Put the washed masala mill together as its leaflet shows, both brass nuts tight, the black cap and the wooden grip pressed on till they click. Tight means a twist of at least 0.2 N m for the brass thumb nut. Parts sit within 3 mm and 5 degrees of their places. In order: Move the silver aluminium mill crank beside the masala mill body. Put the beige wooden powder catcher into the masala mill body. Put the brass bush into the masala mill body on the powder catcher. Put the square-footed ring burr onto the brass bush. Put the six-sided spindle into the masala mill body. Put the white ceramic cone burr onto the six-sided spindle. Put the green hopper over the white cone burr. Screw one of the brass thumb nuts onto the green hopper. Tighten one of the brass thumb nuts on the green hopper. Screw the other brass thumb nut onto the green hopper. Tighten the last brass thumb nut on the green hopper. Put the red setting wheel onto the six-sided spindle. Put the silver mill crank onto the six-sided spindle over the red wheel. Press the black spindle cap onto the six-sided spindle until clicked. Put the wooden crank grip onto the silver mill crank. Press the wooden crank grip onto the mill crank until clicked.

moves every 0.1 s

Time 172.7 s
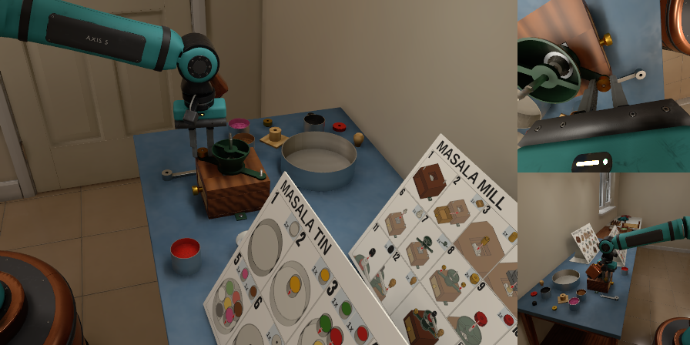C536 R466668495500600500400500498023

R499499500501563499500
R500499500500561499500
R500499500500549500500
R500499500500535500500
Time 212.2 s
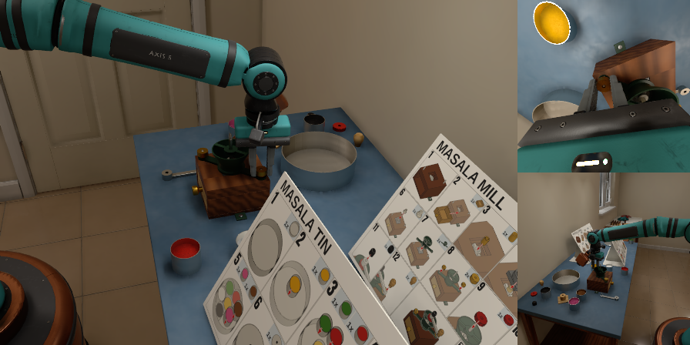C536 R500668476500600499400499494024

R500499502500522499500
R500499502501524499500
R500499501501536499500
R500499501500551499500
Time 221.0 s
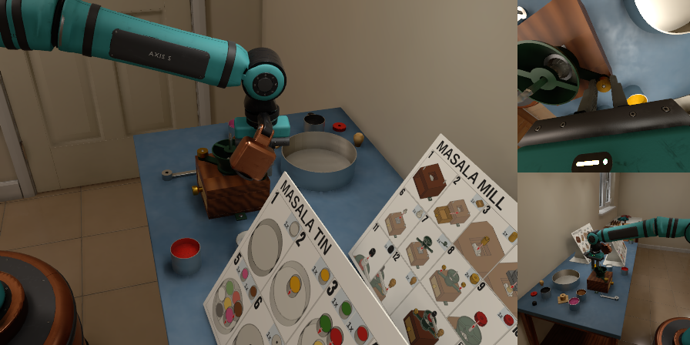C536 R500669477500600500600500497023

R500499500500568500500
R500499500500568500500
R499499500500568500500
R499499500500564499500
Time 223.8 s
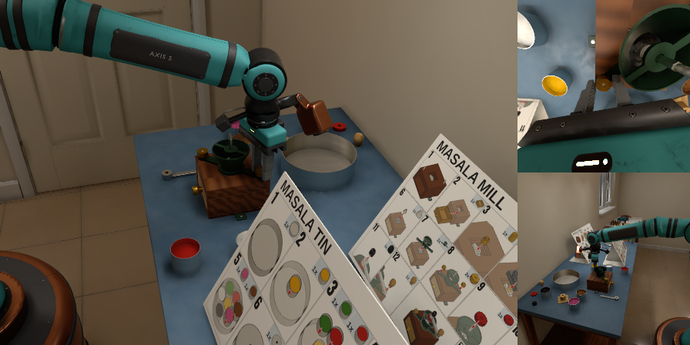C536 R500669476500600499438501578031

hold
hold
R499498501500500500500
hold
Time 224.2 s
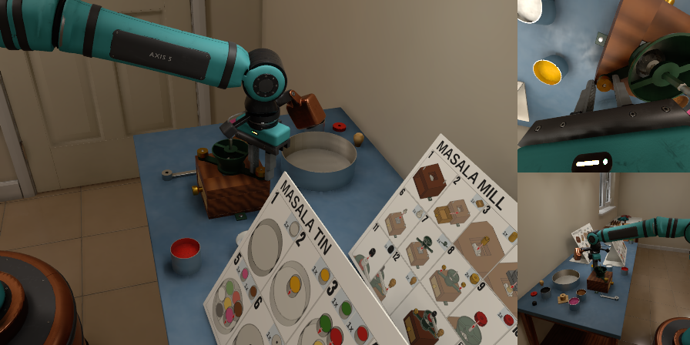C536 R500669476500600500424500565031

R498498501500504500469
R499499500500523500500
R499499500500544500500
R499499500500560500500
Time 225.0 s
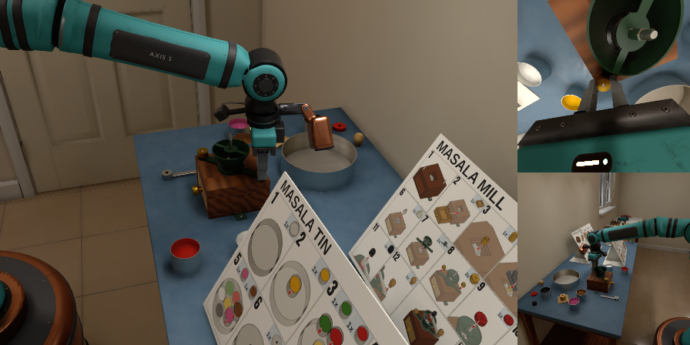C536 R500669476500600500495500600023

hold
hold
R499499501499511500500
R499499501499523500500
R499499501499532500500
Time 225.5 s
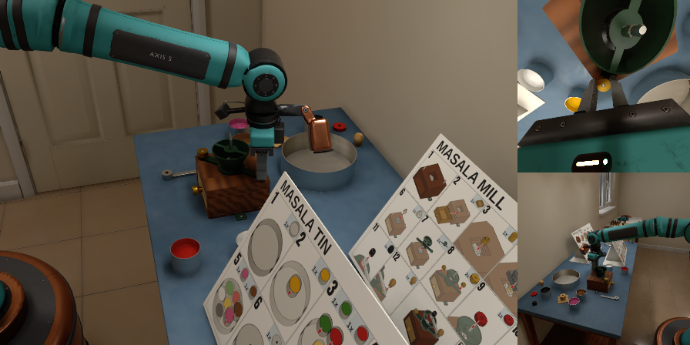C536 R500669476500600500507500600023

R499499500500533500500
R499499500500533500500
R499499501500533500500
R499499501500533500500
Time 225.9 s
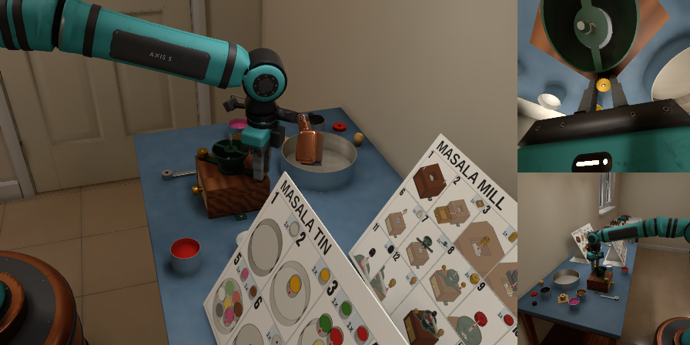C536 R500669476500600500546500589023

R499499501500533500500
R499499501500533500500
R499499501500533500500
R499499501500533500500
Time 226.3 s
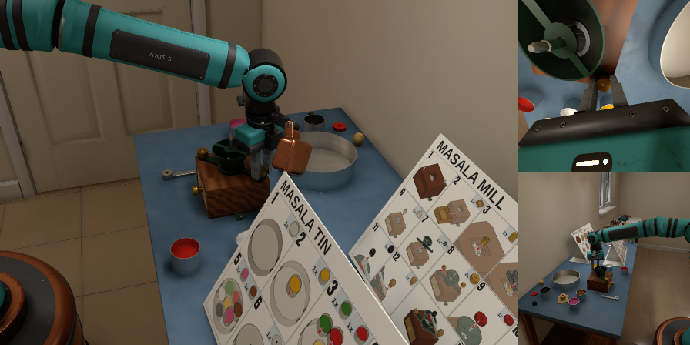C536 R500669476500600500578500563023

R499499501499533500500
R499499500500494500500
hold
hold
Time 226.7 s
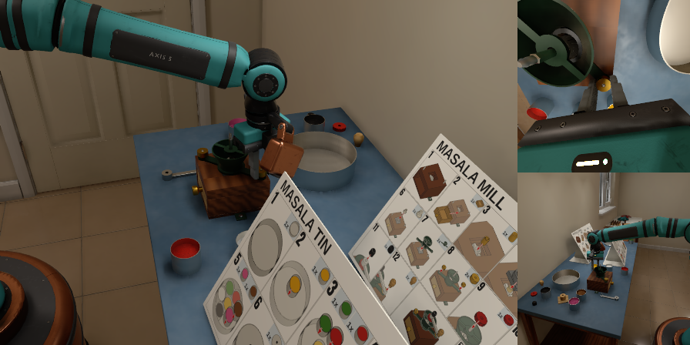C536 R500669476500600500582500557024

hold
hold
R499498501500505500500
R499498501500510500500
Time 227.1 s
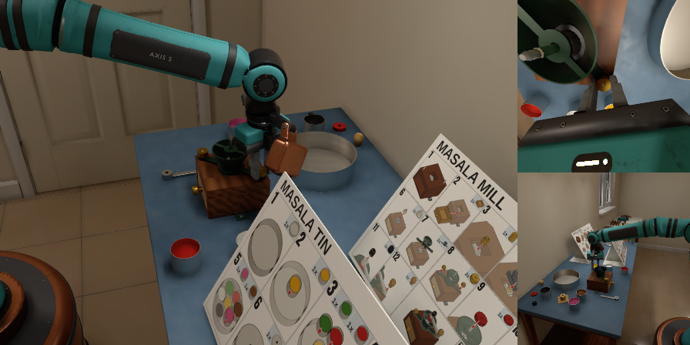C536 R500669476500600500582500557023

R499498501500515500500
R499498501500517499500
R499499501500518499500
R499499501500517500500
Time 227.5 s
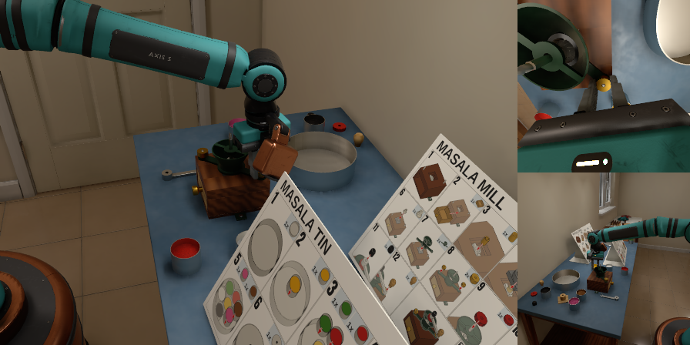C536 R500669476500600500592500540024

R499498501500512500500
hold
hold
hold
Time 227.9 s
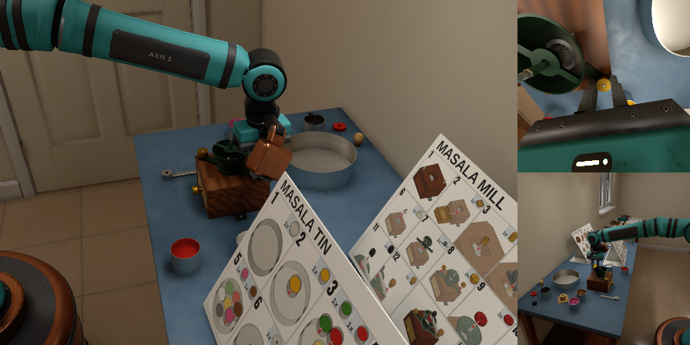C536 R500669476500600500594500534024

R499498500500501500510
R499498500500501500507
R499499500
hold
hold
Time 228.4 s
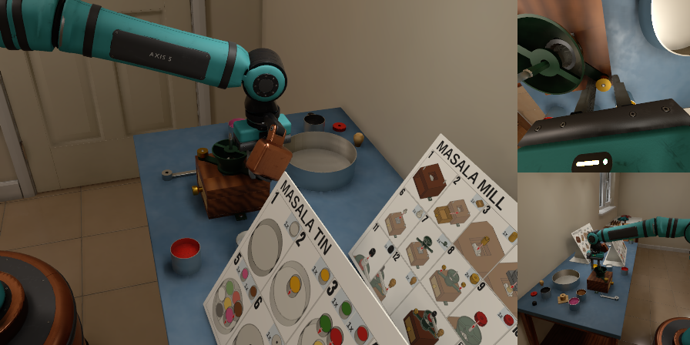C536 R500669476500600500594500533031

hold
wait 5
R499488500500500500525
R499477500
R501467503499498499500
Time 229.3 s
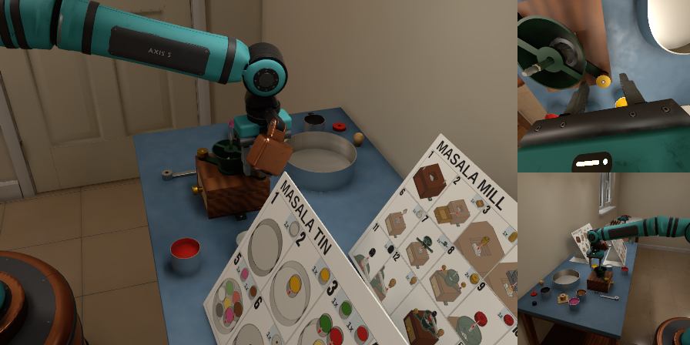C536 R500664476500600500594500533056

R503465506497496499500
R509472513495492498500
R514480519493488497500
R518490526490484495500
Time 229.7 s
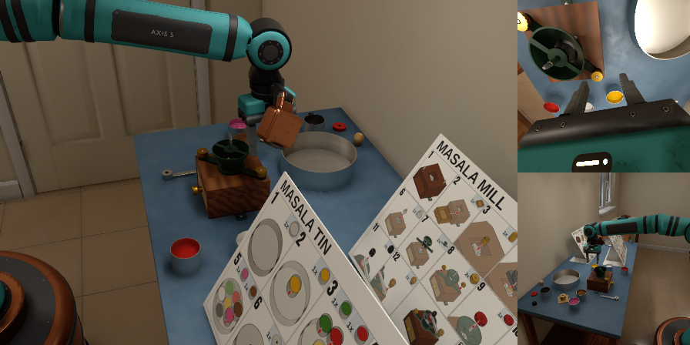C536 R503655481503600494590500543056

R521495531489481493500
R523498534488479492500
R524500536489479491500
R524503537489479491500
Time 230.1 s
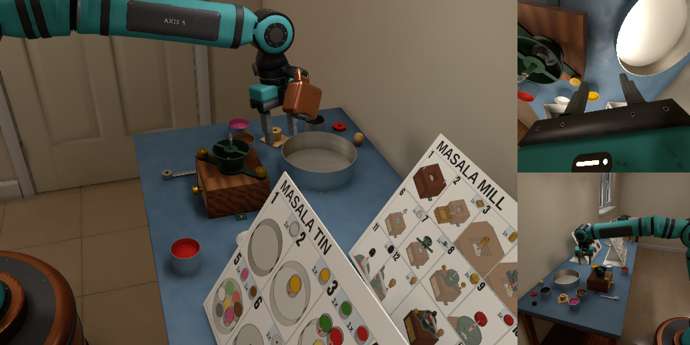C536 R512655493515597482577500564056

R525504538490479490500
R525505539491478490500
R526505541492478489500
R526506543493478489500
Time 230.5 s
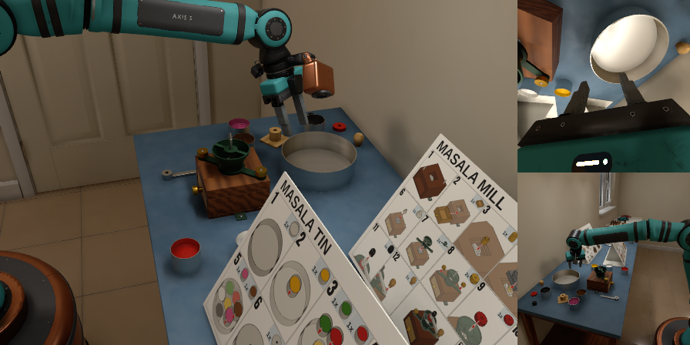C536 R521658507532592477557501582056

R527506544494478489500
R528507545495478489500
R529508547496477489500
R530509549497477489500
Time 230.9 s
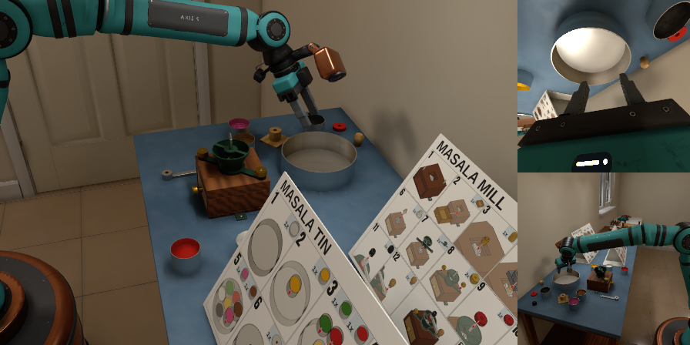C536 R532660523549585482533501595056

R530509551498477489500
R531509553499477489500
R532511554500476490500
R532512555501476490500
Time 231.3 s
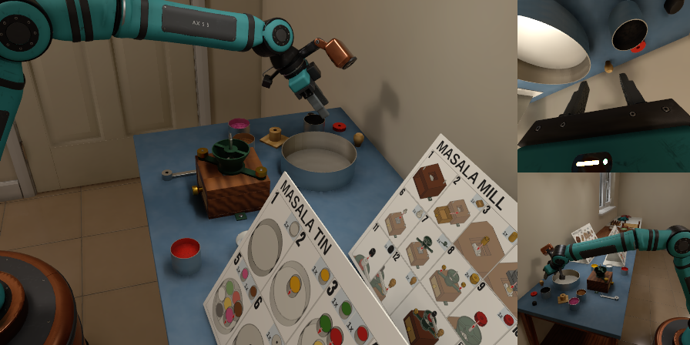C536 R543664542562578497504501600056

R531516554501476490500
R529520550502479491500
R526523544502482492500
R519525530502488495500
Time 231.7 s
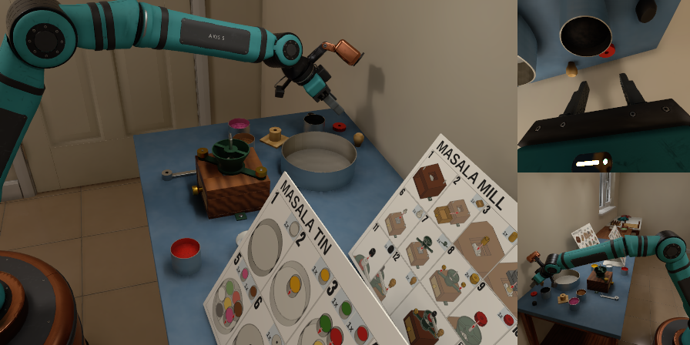C536 R553672560568572514480501598056

R512523517502493497500
R505515506501497499500
hold
hold
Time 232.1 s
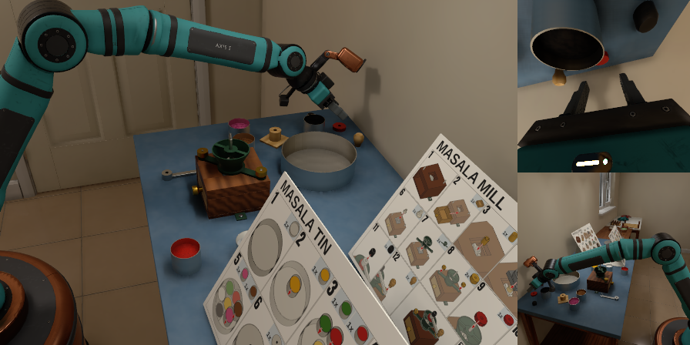C536 R555677563569571517475500597056

hold
hold
hold
R500499499
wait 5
R501509499
R503520499
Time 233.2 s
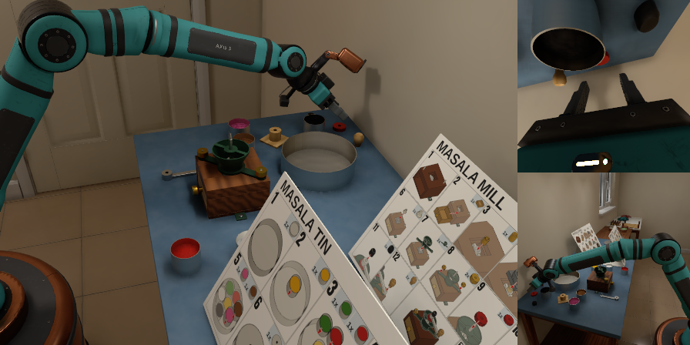C536 R555678563569571517475500597056

R504529499
R504527500
R502517499
hold
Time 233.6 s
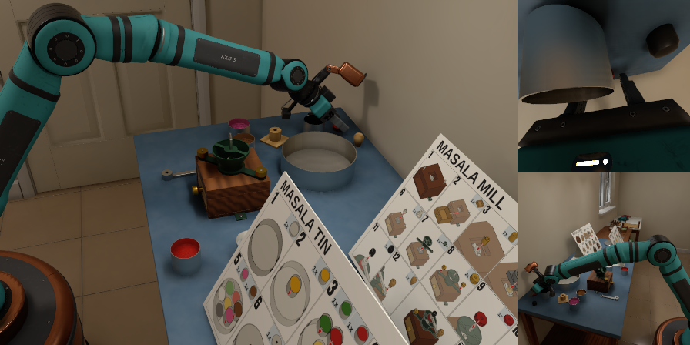C536 R557688562569571517475500597056

hold
R499498500
hold
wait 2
R499498500500500500460
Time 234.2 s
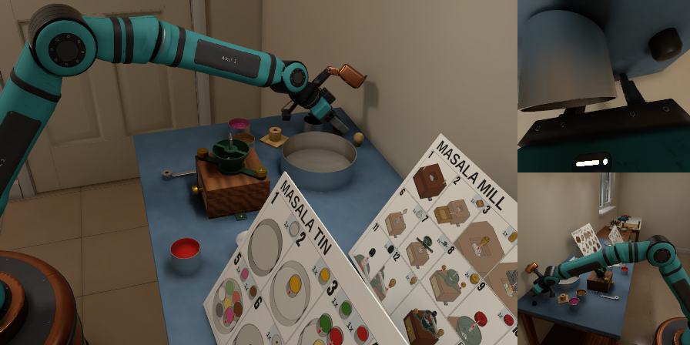C536 R557688562569571517475500597056

R499498500500500500460
R499498500500500500460
R499499499500500500490
R499499499500500500490
R499499499500500500490
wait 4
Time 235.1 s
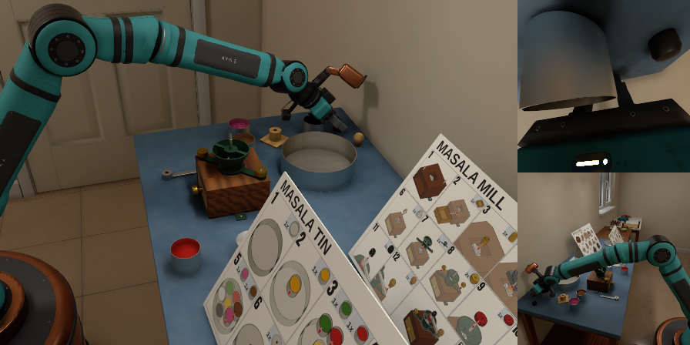C536 R557688562569571517475500597034

R498488499
R497476499
R494464498
R491460496
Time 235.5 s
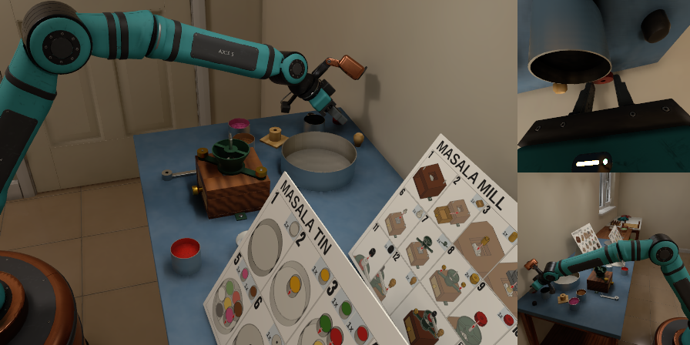C536 R556680562568571517476500597034

R484460487500501499500
R477460477
R468464466500502499500
R463467459500502500500
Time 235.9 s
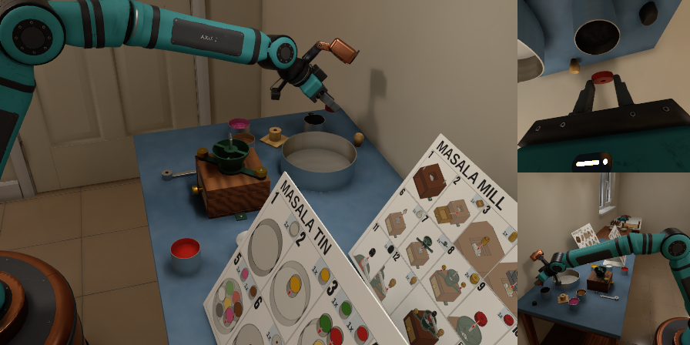C536 R547667554570570516477500597034

R459472455
R458474454500502501500
R457476455500502501500
R457477455500503500500
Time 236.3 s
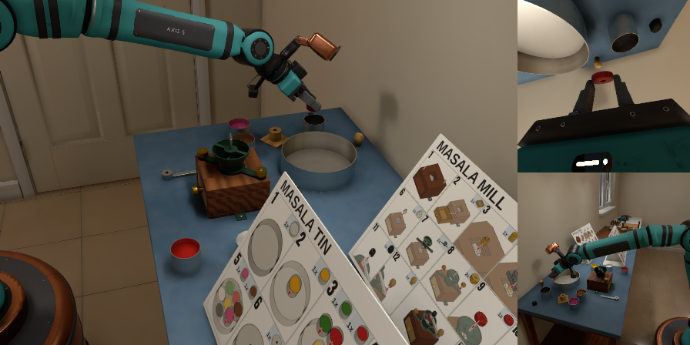C536 R533658538570570515479500598034

R456477454500503500500
R456477454
R456477454500502501500
R457478454499503501500
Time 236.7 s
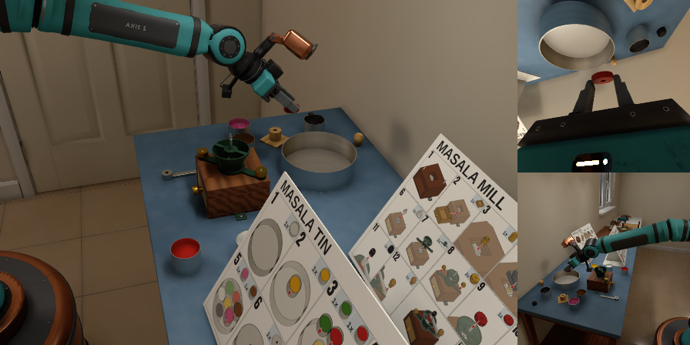C536 R518651521570570513482500598034

R456479454499503501500
R456479453499503500500
R456480454500503500500
R456480454500503500500
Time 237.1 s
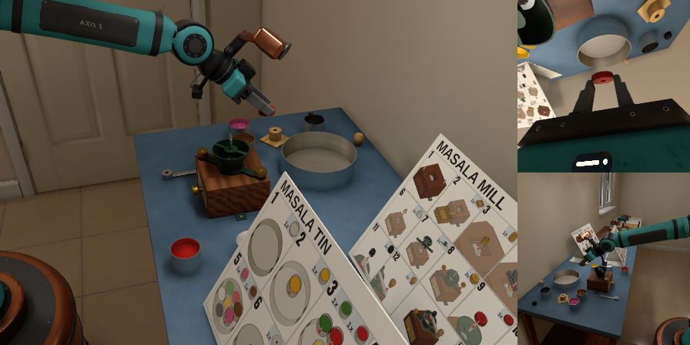C536 R502644505571570510485500599034

R457481455500503501500
R458482456
R463488461500503501500
R470495468
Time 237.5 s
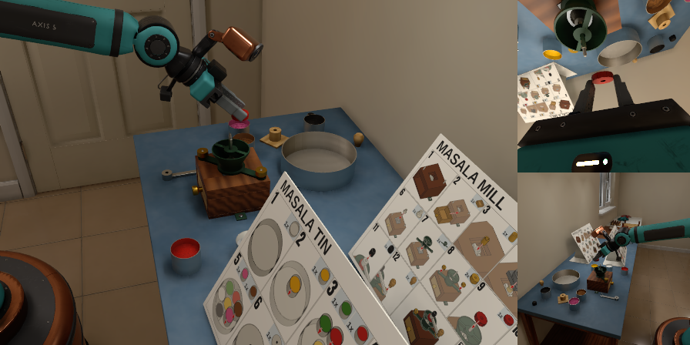C536 R488639490570571509488500599034

R480506479
R489514489499501500500
R495512496
hold
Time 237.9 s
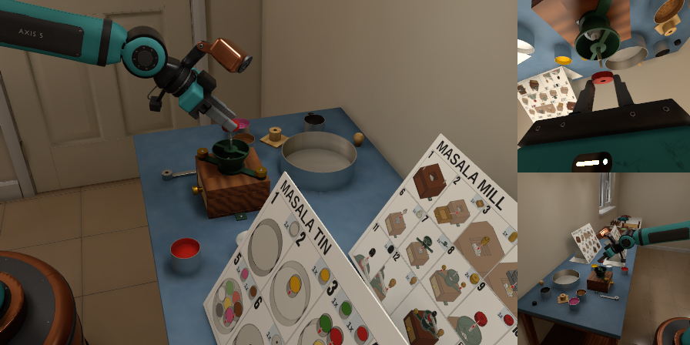C536 R485643486570571507490500599034

hold
hold
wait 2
R499501500
R498503500500500499500
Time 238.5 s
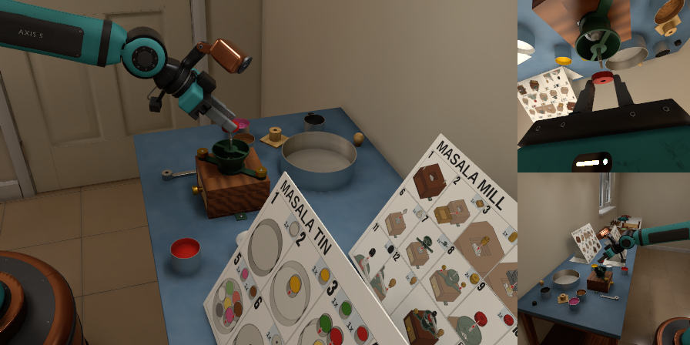C536 R484643486570571507490500599034

R498505500
R498505500
R499505500
R499505500
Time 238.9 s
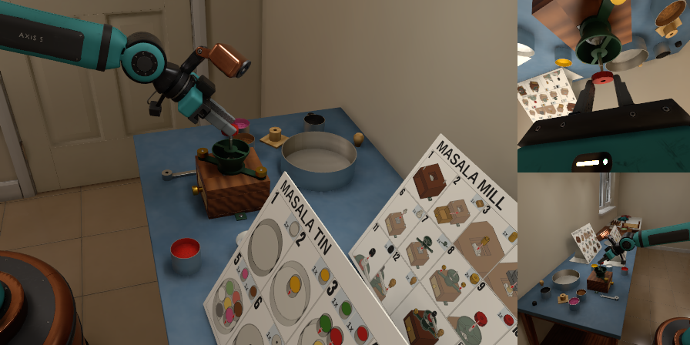C536 R484645486571570507490500599034

R499505500
R499504500
R499504500
R499504500
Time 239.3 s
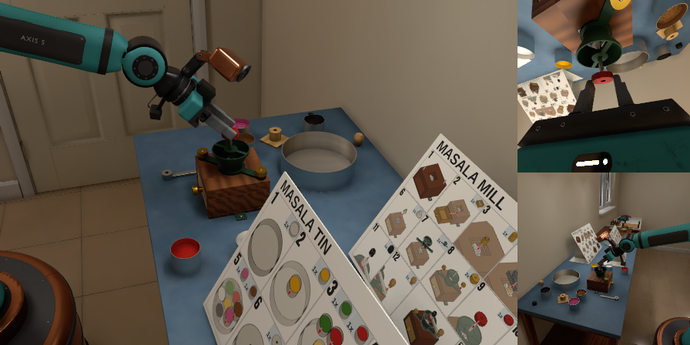C536 R484647486571570507490500599034

R499505500
R499505500
R499504500
R499503500
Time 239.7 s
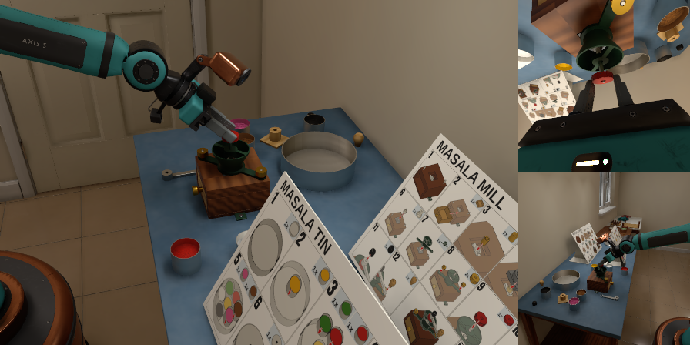C536 R484649486571570507490500599034

R499503500
R499504500
R499505500
R499505500
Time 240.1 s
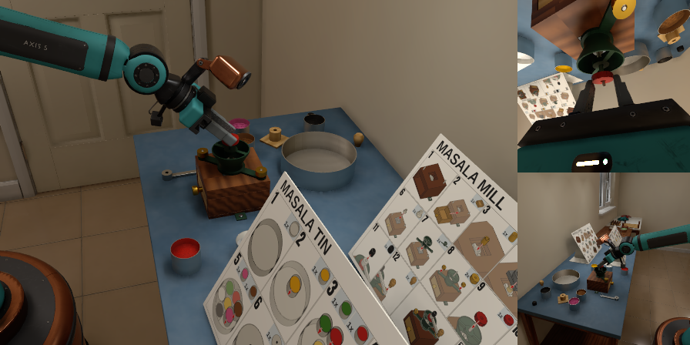C536 R484651486571570507490500599034

R499505500
R499505500
R499505500
R499505499
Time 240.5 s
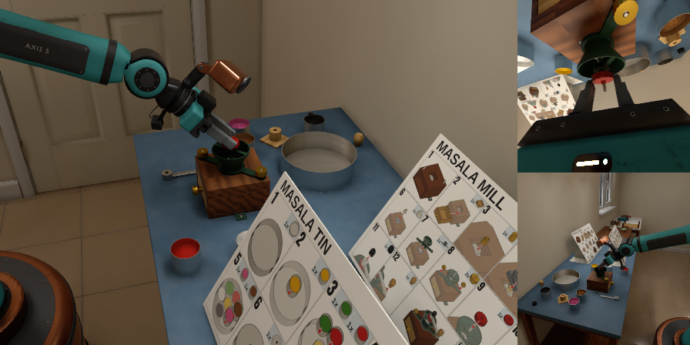C536 R484653486571570507490500599034

R499505499
R499505499
R499504500
R499503500
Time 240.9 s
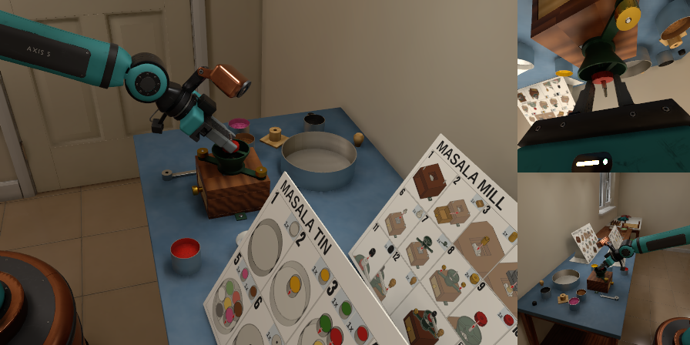C536 R484655486571570507490500599034

hold
hold
hold
R500500500500500500511
hold
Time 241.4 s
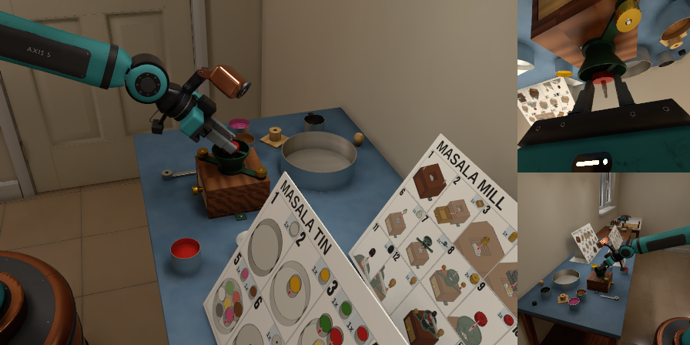C536 R484656486571570507490500599046

R499499500
hold
hold
hold
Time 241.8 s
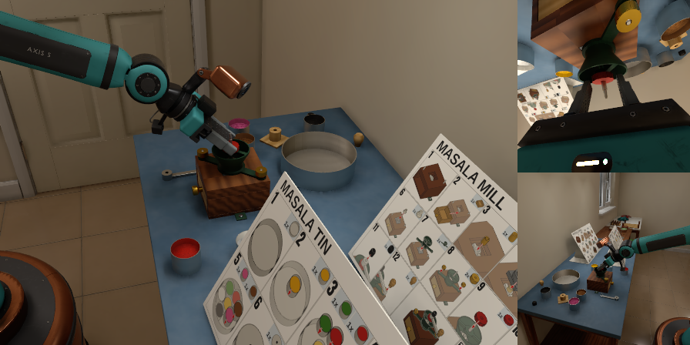C536 R484656486571570507490500599045

hold
R492491499
R483483498
R475475498
R471474498500499500500
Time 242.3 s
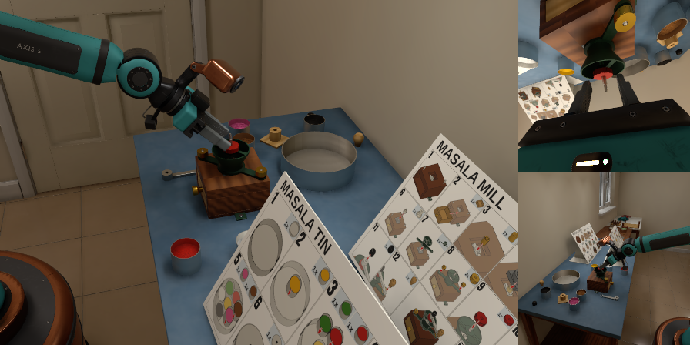C536 R480652485571570507490500599045

R472480501500496500500
R473489504500493501500
R474500509500489501500
R474509512500486502500
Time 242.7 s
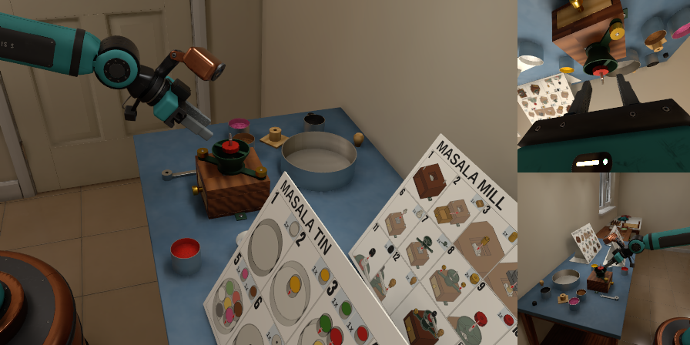C536 R470647486570571512483500598045

R472515514500483502500
R470517515500481502500
R468519517499480503500
R467520518499479502500
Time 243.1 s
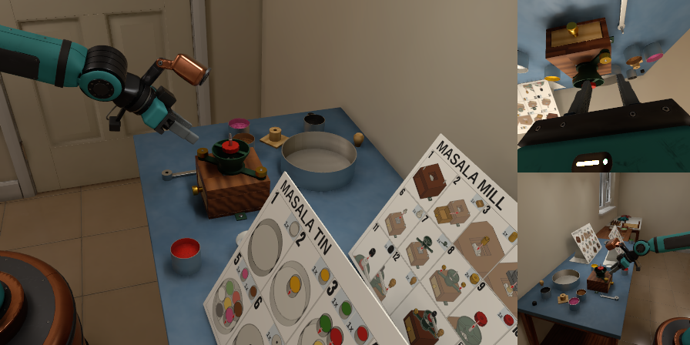C536 R460653492564572526462500592045

R465524519499477503500
R464527519499476502500
R465528518499477502500
R469528517499479502500
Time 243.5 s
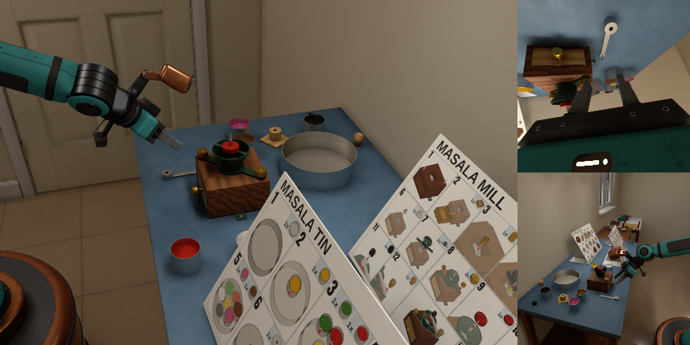C536 R448662498553574541438501578045

R479528512500485502500
R488526508500491501500
R495518503
hold
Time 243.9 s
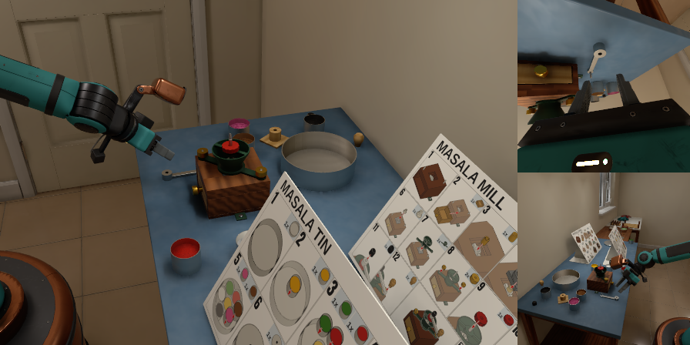C536 R443672502545575548427500569045

hold
R499499500
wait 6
R500508501
R501518502
